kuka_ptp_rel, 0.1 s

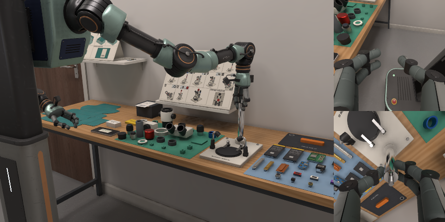R joints 40 41 50 31 -97 -65, 529 -598 181, 0 0 -100, 76 64 0, 13, tips 0 -15 144, 12 15 146, -12 15 146. L joints -36 17 115 77 -78 -7, 216 91 102, 0 -88 -47, -100 0 0, 30, tips 0 24 145, 12 -23 146, -12 -23 146. Torso joints 803. Base. Camera -748 -954 532, 84 47 -27, 48 -87 -3

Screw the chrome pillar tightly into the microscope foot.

R: PTP_REL {A1 -0.22, A2 0.19, A3 -0.05, A4 0.77, A5 0.23, A6 11.37}
R: GRIP(0.0)
L: GRIP(29.5)
